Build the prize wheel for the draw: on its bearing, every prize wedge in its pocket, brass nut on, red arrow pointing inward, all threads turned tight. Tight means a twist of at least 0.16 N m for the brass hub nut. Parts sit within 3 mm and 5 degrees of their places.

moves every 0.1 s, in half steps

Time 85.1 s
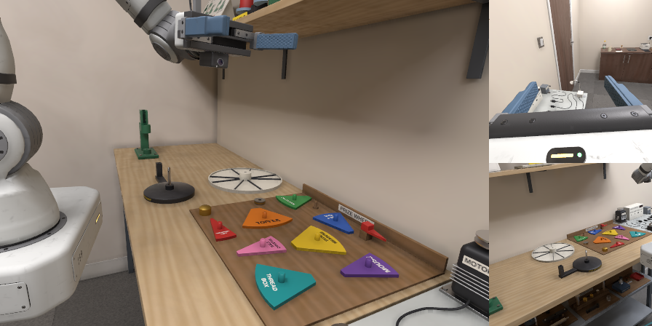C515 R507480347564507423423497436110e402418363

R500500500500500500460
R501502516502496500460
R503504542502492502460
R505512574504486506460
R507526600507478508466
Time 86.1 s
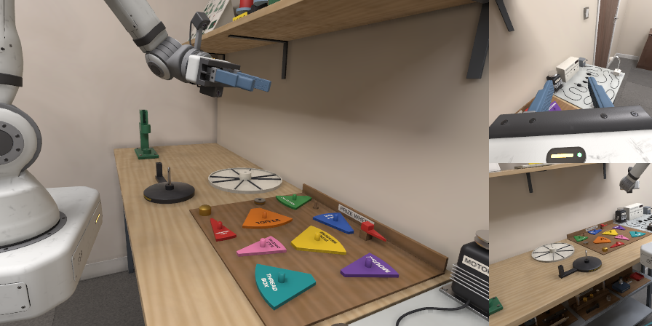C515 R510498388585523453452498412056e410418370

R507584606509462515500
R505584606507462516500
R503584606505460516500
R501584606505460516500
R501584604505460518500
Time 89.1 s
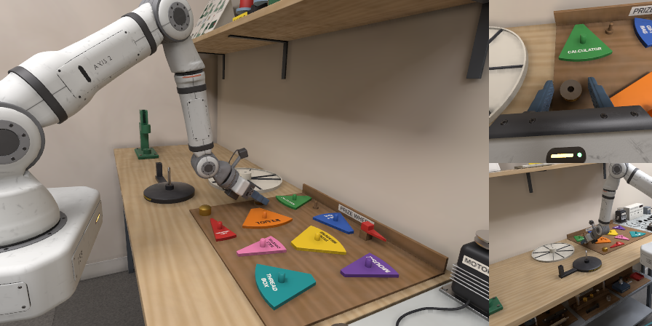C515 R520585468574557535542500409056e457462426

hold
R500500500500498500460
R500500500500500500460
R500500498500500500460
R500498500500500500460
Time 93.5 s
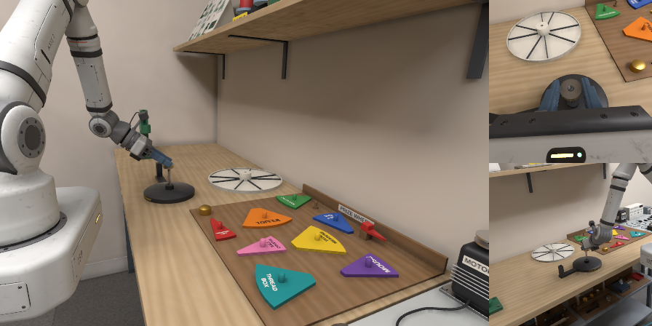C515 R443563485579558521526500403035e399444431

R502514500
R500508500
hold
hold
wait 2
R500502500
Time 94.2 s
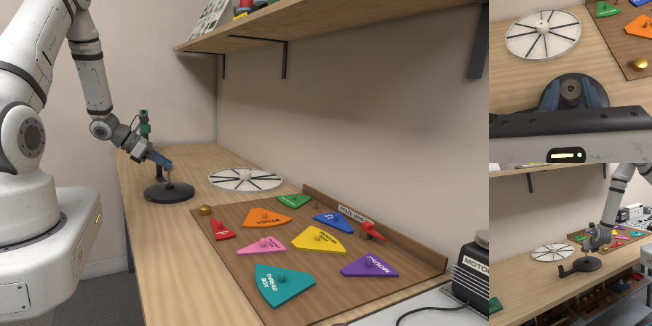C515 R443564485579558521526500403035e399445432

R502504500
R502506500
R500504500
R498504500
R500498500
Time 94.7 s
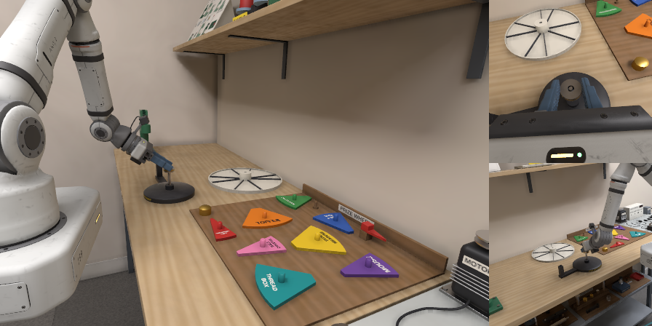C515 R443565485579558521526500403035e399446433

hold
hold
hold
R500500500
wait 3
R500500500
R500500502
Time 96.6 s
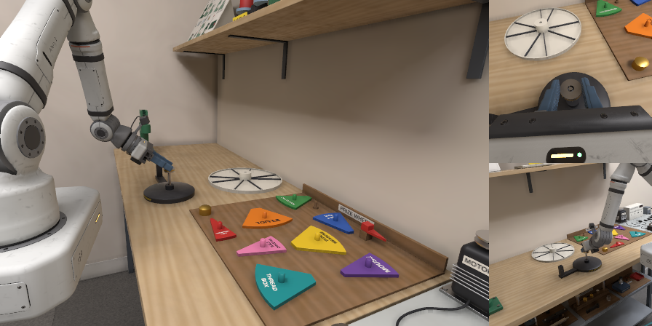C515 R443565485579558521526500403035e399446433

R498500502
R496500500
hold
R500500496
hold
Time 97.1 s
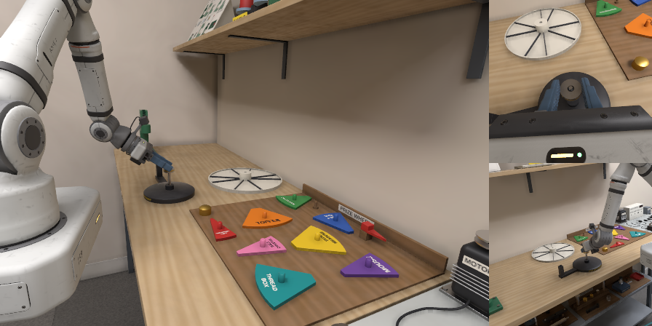C515 R443565485579557522526500404035e399446433

R502500496
R502500498
R502500500
hold
R500500500
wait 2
R500502500
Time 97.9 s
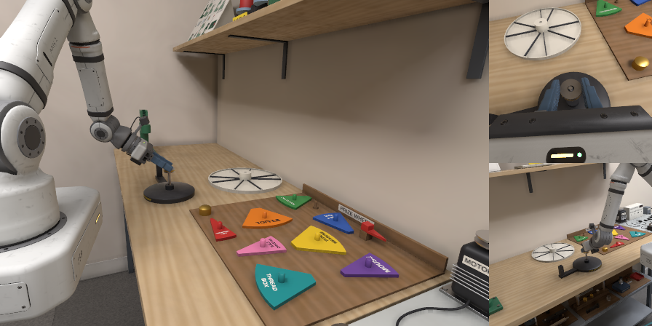C515 R443566485579558521526500403035e399446433

R500506500
R500510500
R500510500
R500510500
R500510500
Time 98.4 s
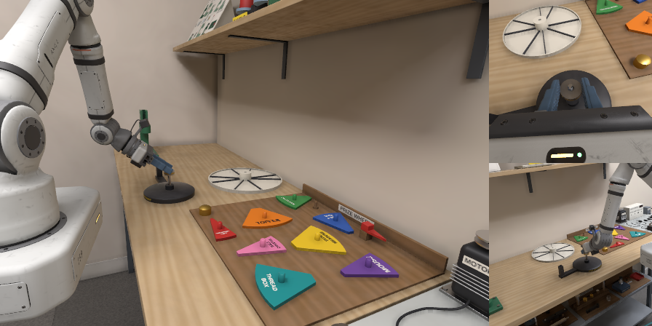C515 R443568485579558521526500403035e399448435

R500512500
R500512500
R500512500
R500510500
R500510500
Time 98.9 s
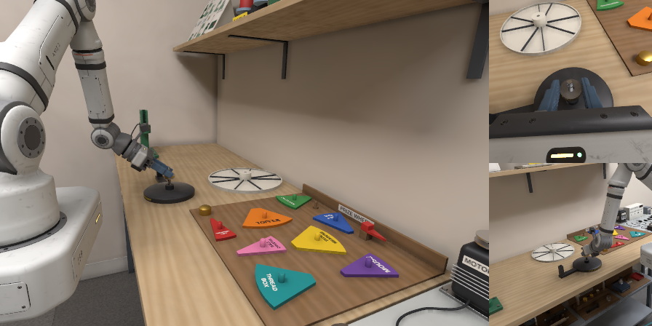C515 R443571485579558521526500403035e399450437

R500510500
R500512500
R500512500
R500510500
R500510500
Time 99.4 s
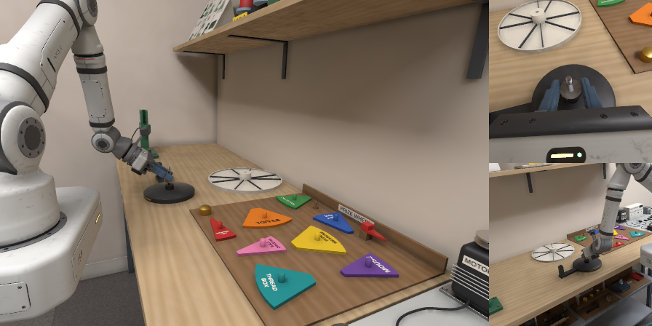C515 R443574485579558521526500404035e399453439

R500512500
R500512500
R500510500
R500510500
R500508500
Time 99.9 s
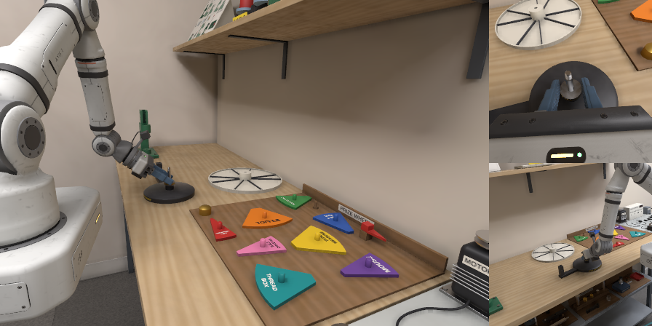C515 R443577485579558521526500403035e398455441

hold
hold
R500500500500500500500
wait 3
R500500500500500500515
hold
hold
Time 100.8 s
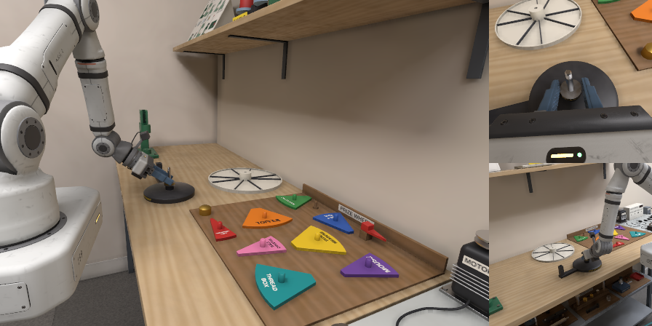C515 R443577485579557521526500403040e398455441

hold
hold
hold
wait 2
R500480500
R502460500500498502524
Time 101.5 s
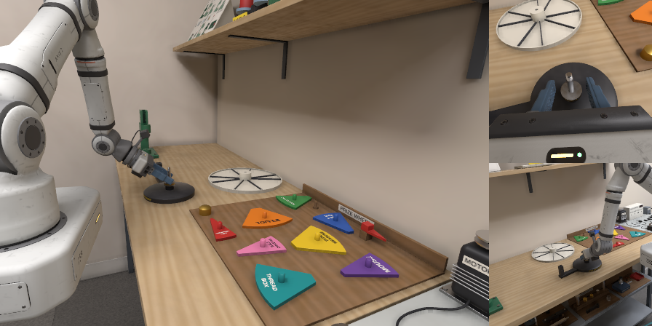C515 R443575485579557522526500404050e398454440

R517438509500494502500
R538428524500488500500
R567446546500482500500
R590474560500476500500
R601500567500474498500
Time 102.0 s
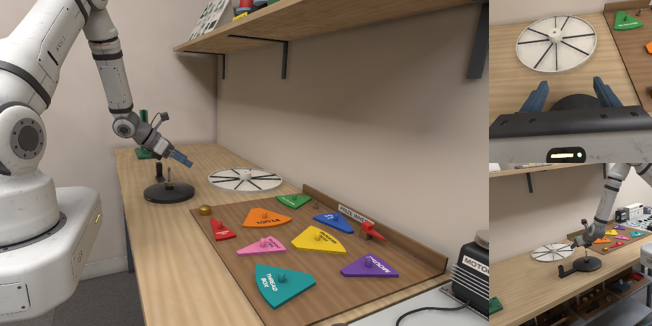C515 R459563496574558533541500409074e408445432

R601512567500474498500
R599520566500472500500
R599522566502472500500
R599522566502472500500
R597522566500474500500
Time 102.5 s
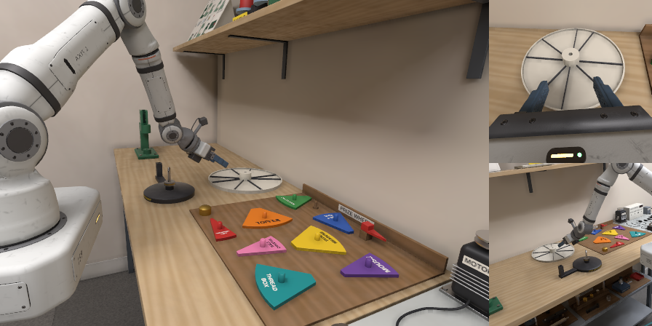C515 R486568513565558550561500421074e428453436

R590520560500478500500
R578520553502482500500
R559514538502486500500
R540510525500492500500
R519504515500496500500
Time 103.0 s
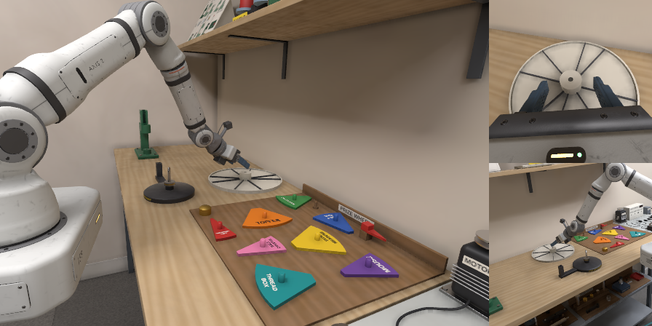C515 R502572523558558558571500429074e441463438

hold
hold
hold
R511518513
R524534524
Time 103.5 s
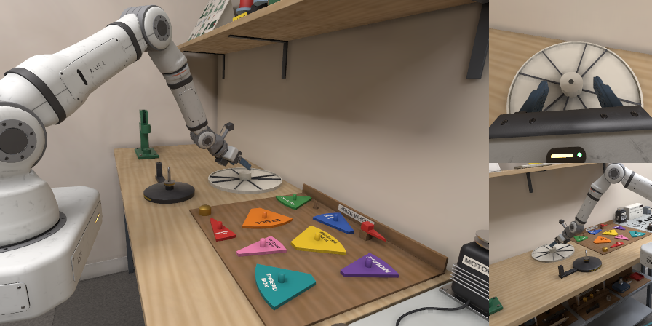C515 R504574525558558558571500430074e442465439

R528544528
R522540523
R513532515
R507524508
R502514502
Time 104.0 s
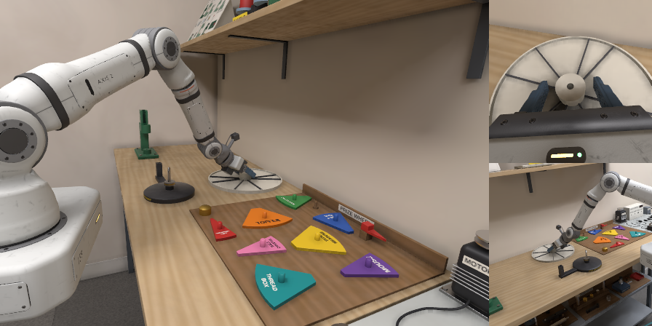C515 R508583530558558558571500430074e446476443

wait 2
R500500500500500500460
R500500500500500500460
R498500500500500500460
hold
R500498500500500500460
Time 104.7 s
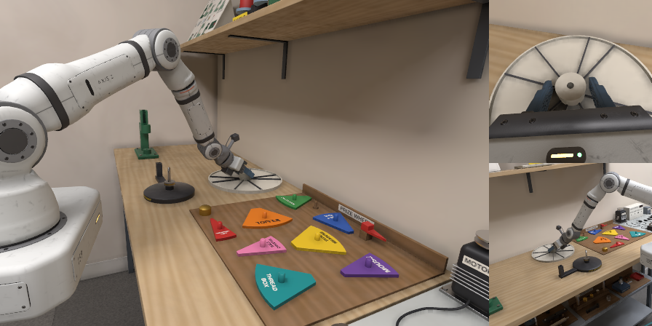C515 R508583530558558558571500430055e446476444

R500498500500500500460
R500498500500500500460
R500498500500500500490
R500498500500500500490
R500498500500500500490
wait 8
R500476498
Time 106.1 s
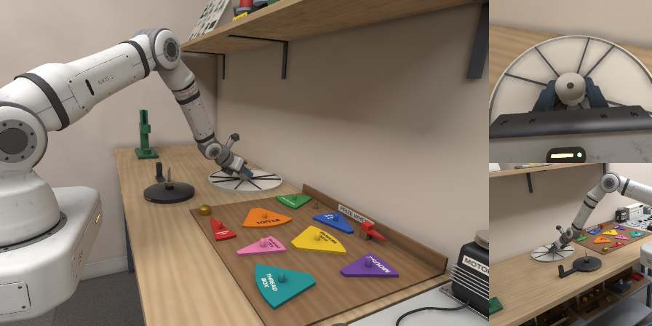C515 R508583530557558558571500430047e446476444

R498450496
R493418488502504498500
R482400475502510500500
R463400454500514500500
R444410438500516500500
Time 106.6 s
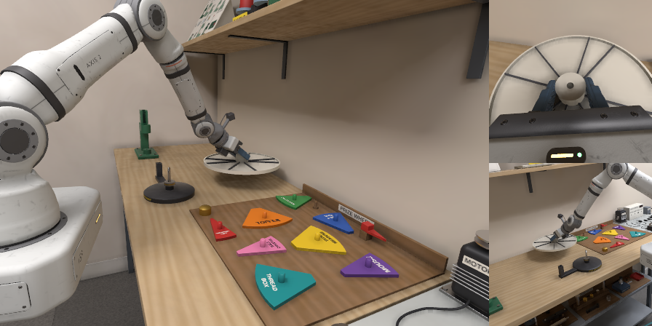C515 R503562523562558553565500424047e440460436

R427432427500516498500
R415452422500516500500
R408474418500518500500
R404486420500520500500
R397496425500522500500
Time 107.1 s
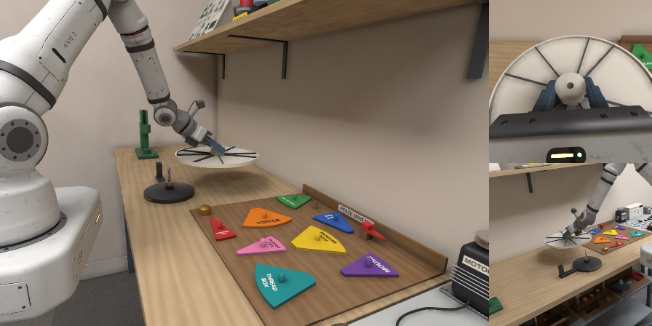C515 R480553502570558542552500415047e424443426

R393498431500524500500
R388500439500526500500
R386502449500526500500
R391504457500524500500
R403506462500520500500
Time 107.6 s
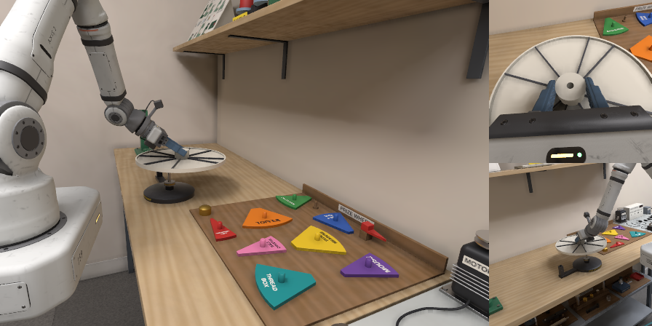C515 R451553489577558525531500405047e406439425

R432512470500514500500
R458516479500508500500
R481512489
hold
hold
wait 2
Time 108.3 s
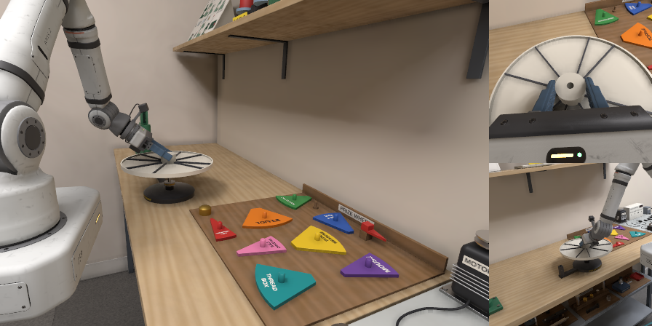C515 R443556485579558521526500404047e399440426

hold
R500500500
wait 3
R498500498
R498504498
R498508500
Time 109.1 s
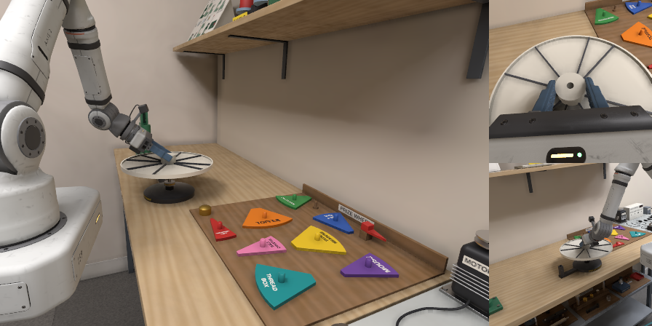C515 R443557485579558521526500404047e399440427

R500510500
R500510500
R500510498
R500508500
R500510500
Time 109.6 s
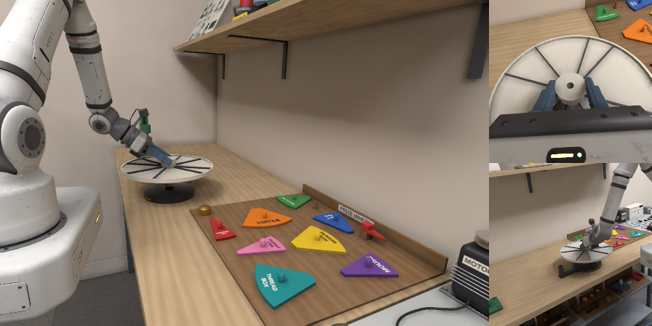C515 R443560485579558522526500404047e399442429

R500508500
hold
R498500498
R498502498
hold
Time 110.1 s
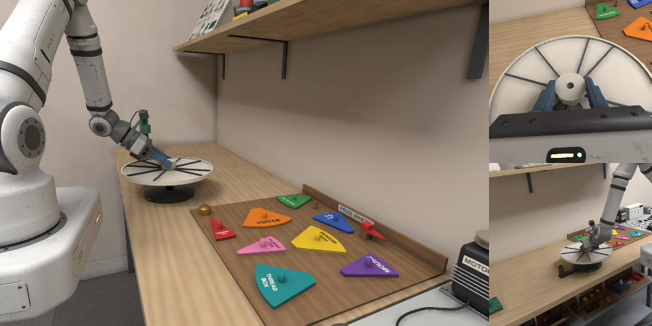C515 R443562485579558521526500404047e399443430

R500502500
R500506500
R500498500
hold
hold
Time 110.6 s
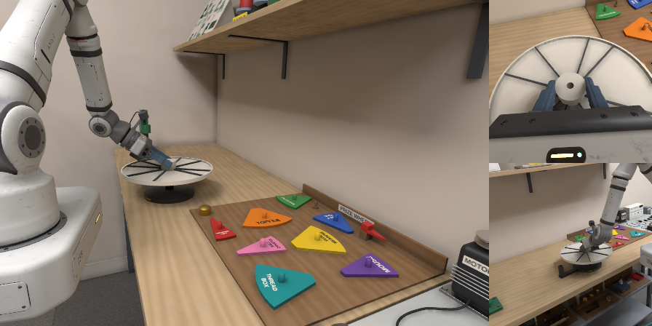C515 R443562485579558521526500404047e399443430

hold
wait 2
R502498500
hold
R500498502
R498498502
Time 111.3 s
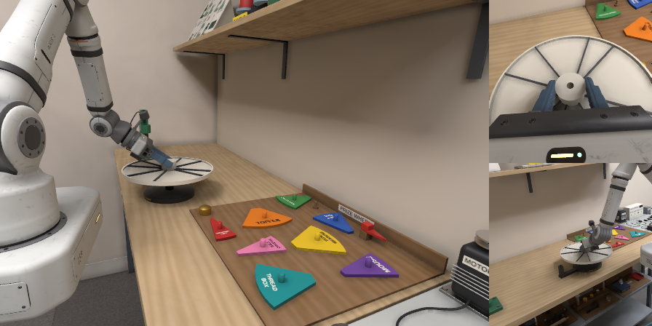C515 R443562485579558521526500404047e399444430

R496498500
R496498498
hold
R498498496
R500498496
hold
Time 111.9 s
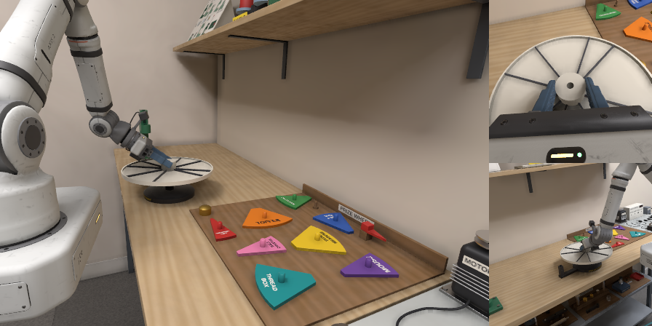C515 R443562485579558522526500404047e399444430

R502498500
hold
R500498502
R498498502
R496498500
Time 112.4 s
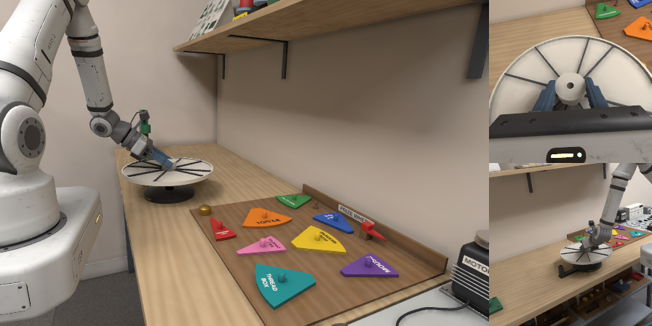C515 R443562485579558521526500404047e399444431

R494498498
R496498496
R498498496
R500498496
R502498496
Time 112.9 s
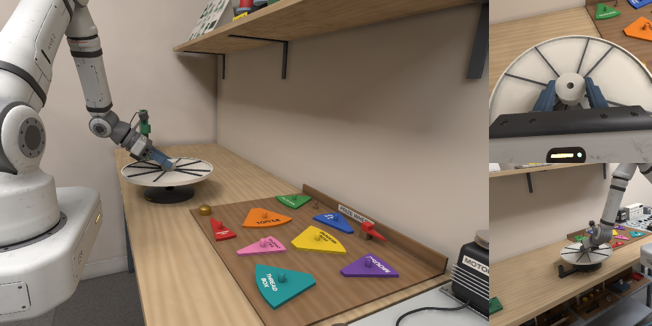C515 R443562485579558522527500404047e399444431

R500498498
R498498500
hold
hold
hold
R500500500
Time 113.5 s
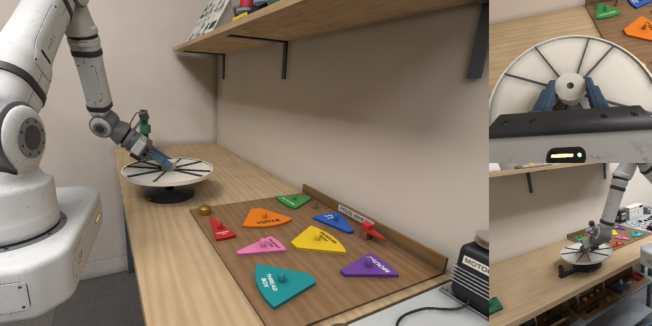C515 R443562485579558521526500404047e399444431

R500504500
R500508500
R500510498
R498510498
R498508498
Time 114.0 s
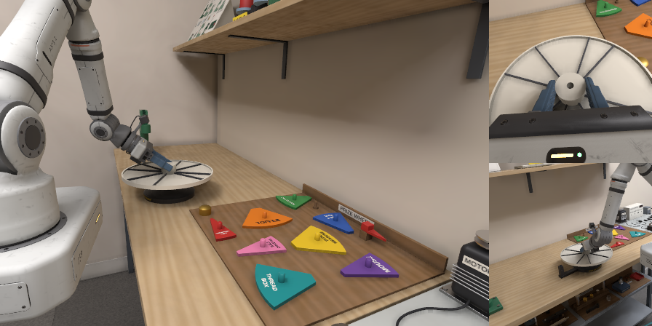C515 R443565485579558522526500404047e399445432

R500508500
R500510500
R500510500
R498510500
R498508498
